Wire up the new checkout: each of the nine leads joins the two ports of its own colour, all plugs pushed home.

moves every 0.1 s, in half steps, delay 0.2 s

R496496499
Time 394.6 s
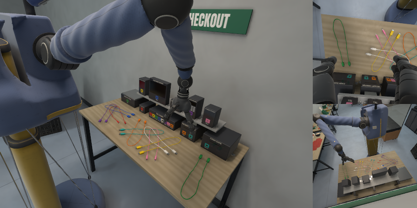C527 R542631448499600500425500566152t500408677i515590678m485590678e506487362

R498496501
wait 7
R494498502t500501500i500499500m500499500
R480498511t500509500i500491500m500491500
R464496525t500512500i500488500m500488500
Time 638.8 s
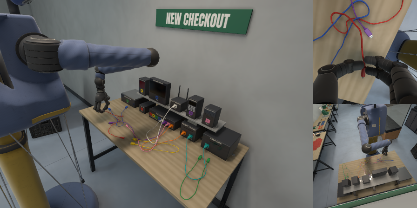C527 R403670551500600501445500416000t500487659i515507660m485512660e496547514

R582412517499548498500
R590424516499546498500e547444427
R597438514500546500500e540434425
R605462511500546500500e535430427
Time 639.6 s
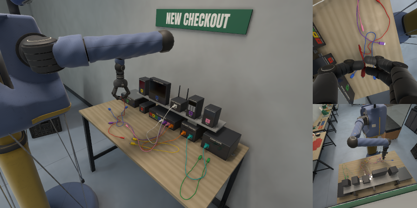C527 R444649557500600500404500473000t500487658i515507660m485512660e513521487

R561584537499546498500e508568499
R532598551501548497500e494576527
R510600556501548497500
R503590554501548497500
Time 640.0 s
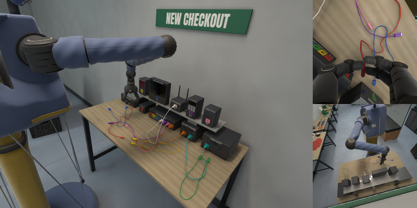C527 R459666565499600499400499508000t500487659i515507660m485512660e514532486

R506578544502546499500
R514562535504546499500
R518546528503544495500
R511530520501538489500e484526527
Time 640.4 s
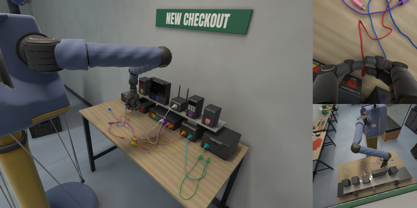C527 R462683575499600499409500542000t500487659i515506660m485511660e511547493

R503516516501530483500
R500508513499526479500
R501502508498522482500
R504500507499514490500
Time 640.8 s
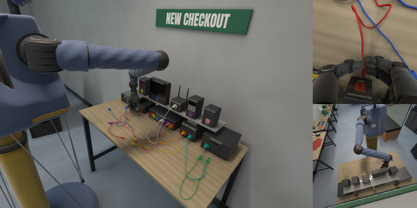C527 R465689578509600498423509563000t500487659i515506660m485511660e506551500

R506498506
R503498503t500502499m500498500
hold
hold
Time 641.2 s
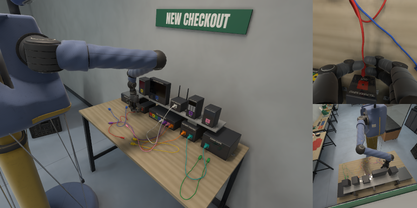C527 R466689580513599497428512568000t500487659i515506660m485511660e504551502

hold
R502490512503498495500
R509484520506498492500
R510490518
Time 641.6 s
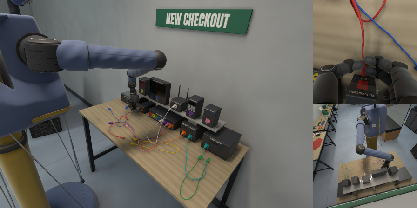C527 R466688581515599497427512568000t500486659i515506660m485511660e504551503

R508500510
R507504508
R506504506
R504502505
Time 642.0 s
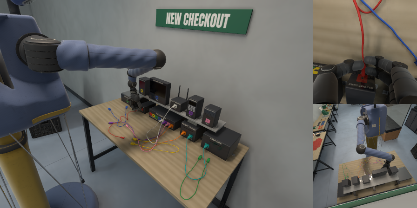C527 R469688584517599499427513568000t500486659i515506660m485511660e504551504

hold
R498496501
hold
R498496501
hold
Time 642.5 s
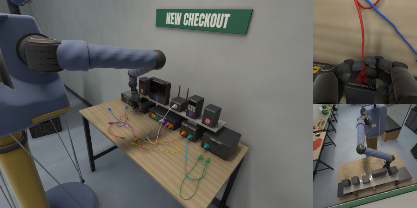C527 R470688585517599499427513568000t500486659i515506660m485511660e503551504

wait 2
R499498503t500504498i500497499m500497499
R502498506
R504496507
R507496508
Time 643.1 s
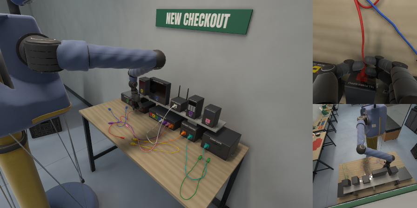C527 R470689585517599499427513568000t500487659i515506660m485511660e503551504

R508496510
R508496510
R507496508
R506496506
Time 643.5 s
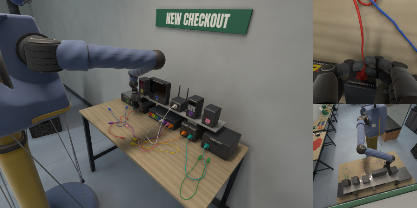C527 R471688586517599499427513568000t500487659i515506660m485511660e503551505

R504496507
hold
hold
R502496506t500501498i500500499m500500499
R501496504t500493501i500510500m500508500
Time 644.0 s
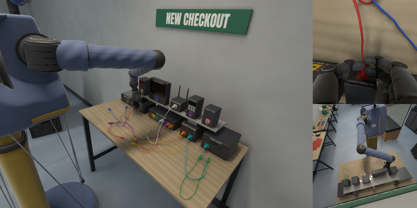C527 R471689586517599499427513568000t500487659i515506660m485511660e503551505

R498496501t500485501i500521500m500516500
R496494499t500482501i500522501m500519501
R494492500t500486500i500516500m500514500
R493488498t500493500i500508500
R492480496t500498500e503488497
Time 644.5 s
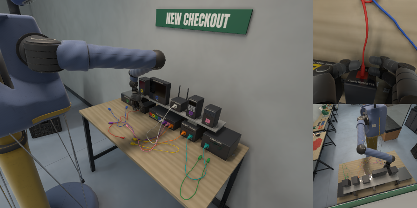C527 R471688587517599499427513568031t500472660i515525660m485526660e503551505

R489474491500498500500e503484497
R479464482499488504500t500501499e513476483
R466458473497478511500
R443458475497474516500
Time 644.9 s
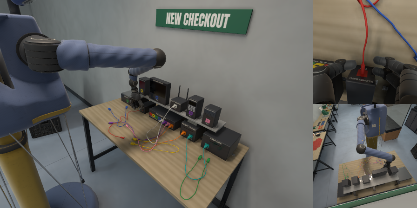C527 R469684585516599500426513566040t500468659i515530660m485531660e504547503

R423460486497472516500
R404474509497472516500
R394486529497472516500e472504543
R387494540497468509500e455504566
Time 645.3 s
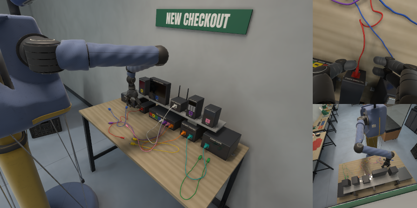C527 R456676581506600501414505550040t500468658i515530660m485531660e505544502

R389496541499464503500e445504575
R387500542501462502500e443506574
R391504539501462502500e438510573
R391504541500462500500e432510573
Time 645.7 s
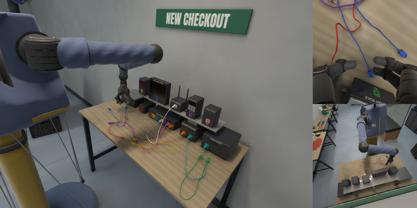C527 R432675589501600499404501527039t500468658i515530660m485531660e494544517

R393514538500462500500e427512573
R405530530500462500500e432518563
R425540521500462500500
R444538515501462502500
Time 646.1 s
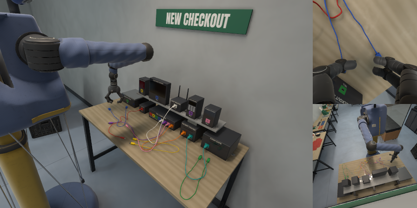C527 R410678597500600499400500498040t500468658i515530660m485531660e478546533

R459534510501464502500
R474524504502464499500
R484514501502462499500
R490506501500462500500
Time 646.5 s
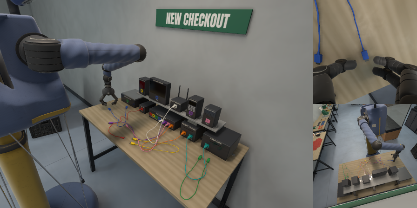C527 R398687600500600499404500470039t500468658i515530660m485531660e470550539

R494500500500464500500e492486507
R497498499500478500500
hold
hold
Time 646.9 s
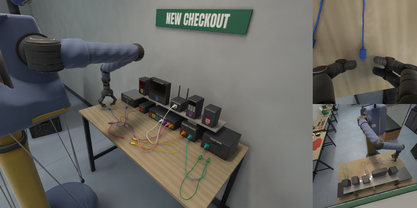C527 R397688600500600499416500446039t500468658i515530660m485531660e468547541

R507504489500500500500t500504500i500496500m500496500
R515510476502498499500t500505500i500495500m500495500
R520512470503496501500i500495500
R520512470501496502500t500503500i500495500m500495500
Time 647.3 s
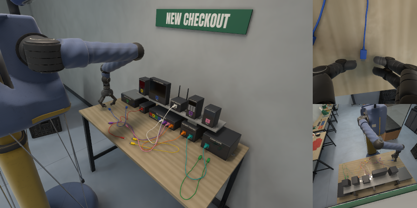C527 R398689599500600499417500445036t500470658i515529660m485529660e470548539

R519510475500496500500i500495500m500495500
R517512475500496500500t500502500m500495500e516502486
R509516484t500503500
R503518495t500501500m500500501
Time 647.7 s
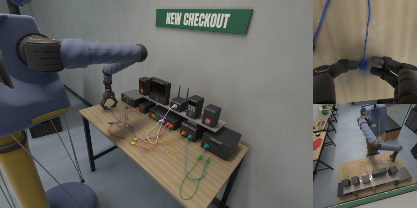C527 R403692593500600500418500442026t500474658i515523660m485523660e475548535

R499518498t500502499i500497499m500498499
R498514501t500502500i500499500m500499500
R497510499t500502499i500498499m500497499
R497506499t500501500i500501500m500500501
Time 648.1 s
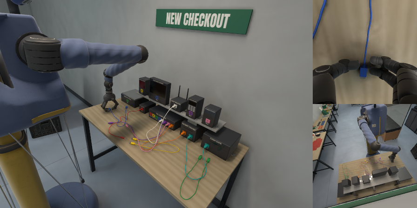C527 R404696591499600500419500442022t500476658i515520660m485521660e475551535

Rm500501500
Rt500500501
Ri500501501
Ri500501501m500501501
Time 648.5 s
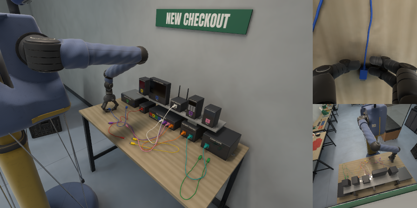C527 R404697591499600500419500442020t500478658i515520660m485521660e475552535

Rt500504501i500497501m500497501
R496500499t500505500i500496500m500496500
R494500500i500495500m500495500
Rt500504500i500495500m500495500
R496500499i500496500m500495500
Rt500503500i500496500m500495500
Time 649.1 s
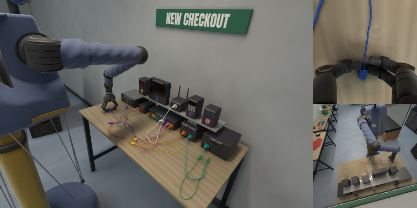C527 R404697591499600500419500442012t500482658i515516660m485517660e475552535

Rt500498500i500495500m500501500
Rm500501500
Ri500496500
Ri500496500
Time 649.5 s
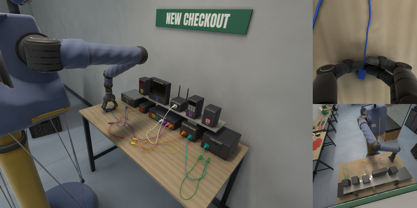C527 R404697591499600500419500442007t500483658i515511660m485514660e475552535

Ri500496500
Ri500496500
Rt500502500i500501500m500499500
Rt500504499i500500499m500498499
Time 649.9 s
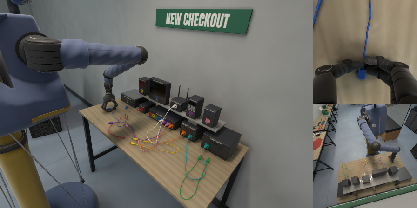C527 R404697591499600500419500442006t500482658i515507659m485514660e475552535

Rt500506498i500499499m500496499
Ri500497499
Rm500496499
R497494499t500504498m500496499
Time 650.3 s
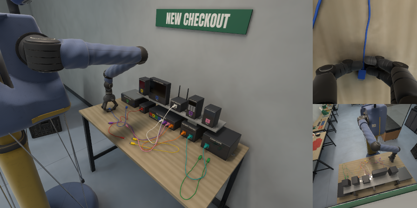C527 R404697591499600500419500442003t500485658i515506659m485514659e475552535

R498486501
R498480501t500504499
R497476499t500502499i500499500m500497499
R497474499
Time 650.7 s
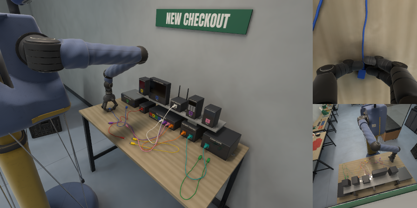C527 R404696591499600500419500442002t500485658i515505659m485514660e476550535

R498474501t500502499
R498482501
hold
hold
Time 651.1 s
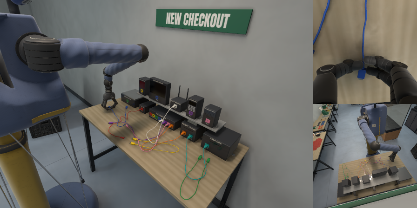C527 R404691591499600500419500442002t500485658i515506660m485514660e476547534

hold
R504480486499500498500
R511460471499502498500e520468485
R520442458e535456472
R525430447500502500500
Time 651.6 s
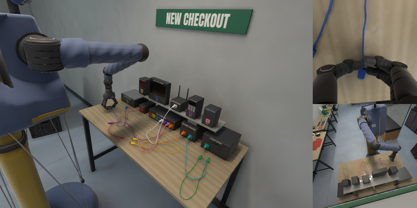C527 R405688589500600500419500442002t500485658i515506660m485513660e479544533

R531412435498504501500
R536400425t500503499e557426437
R537394422501502502500i500498499m500496499e563420422
R537392422502502506500t500504498e573424402
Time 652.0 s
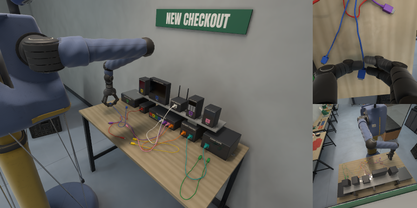C527 R411672577500600500417500444002t500485658i515505660m485513660e490530521

R539388422503502509500t500505498i500497499m500495498e575430384
R538388424506502511500e571434373
R535386427506502511500m500495498e566436364
R532382432506504511500t500505497i500497498e558436358
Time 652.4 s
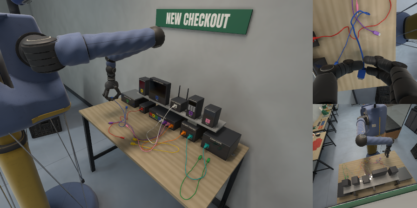C527 R420649560495600504417498445001t500486659i515505659m485513660e505514498

R528380438504504513500m500494498e547442356
R526376445504502513500e539442352
R522370453506502513500e529446353
R518368460507502515500e521454354
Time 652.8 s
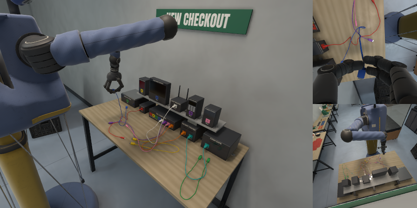C527 R427623546487599510415494447000t500486659i515504659m485513660e516500468

R515366468505502515500e513460363
R514364472507502515500e503466370
R510362480507502515500e500472380
R507362483507502515500e495478392
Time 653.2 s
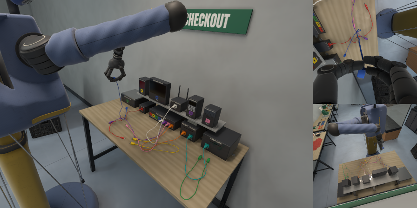C527 R431595538477596516415489448000t500486659i515504659m485513661e518490439

R506360485507500515500e494482399
R504364486507500515500e490486408
R503372489507502515500e490490421
R501386491504502513500e492492437
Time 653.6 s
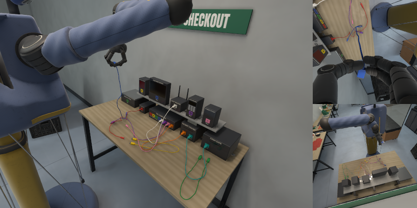C527 R434566534468592523416484448000t500486659i515504659m485513661e517484418

R502402493503502509500e489490455
R501414496e489484472
R499426496499502503500e490482482
R497438497e489482487
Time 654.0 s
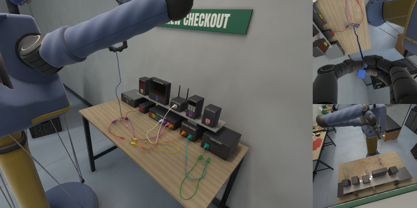C527 R435543531462589527417479449000t500486659i515504659m485513661e514481409

R497446497498502501500
R496452495
R496458495498502501500
R499460496
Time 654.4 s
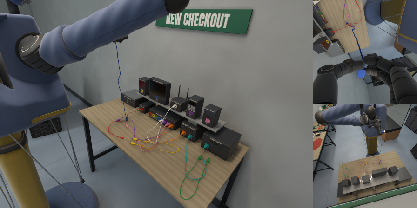C527 R435530531461588526416478450000t500486659i515504659m485513661e512476407

R497462497498502501500
R496466499
R495470497500502500500
R497476497500504500500t500504498i500498499m500495498e494494487
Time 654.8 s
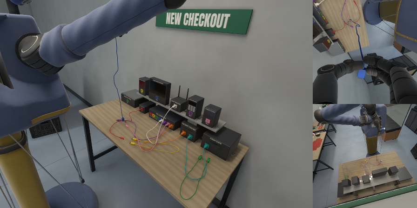C527 R436522530461588526415477452000t500486659i515504659m485513661e510473407

R497486499t500503499i500499500m500496499e496496489
R496494499m500497499
hold
Rm500496498
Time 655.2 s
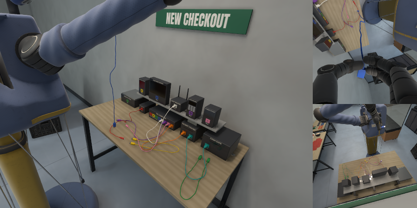C527 R436518529462588527415477453001t500486659i515504660m485513661e509471406

hold
hold
hold
R494498500
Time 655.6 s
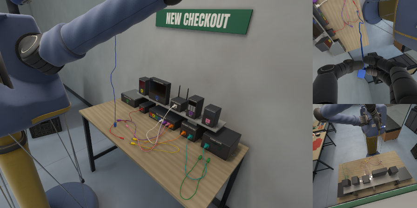C527 R436519530462588527415477453001t500485659i515505660m485513661e509472406

hold
hold
hold
hold
